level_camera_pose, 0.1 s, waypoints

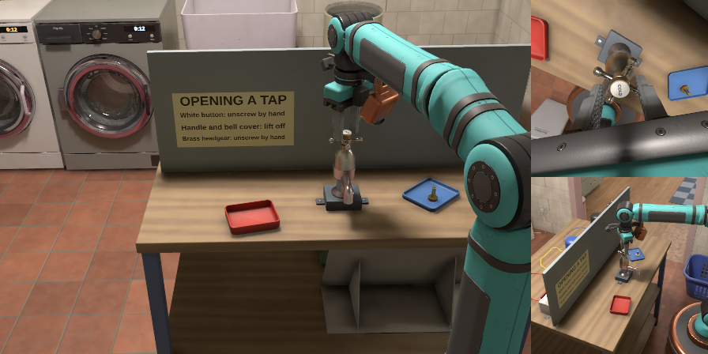R 173 603 1191, 0 100 0, 74 0 68, 42. Camera 1646, -1 52 86, 100 2 0
R543651548500600500574500568042

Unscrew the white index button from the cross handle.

R543651548500600500587500550042
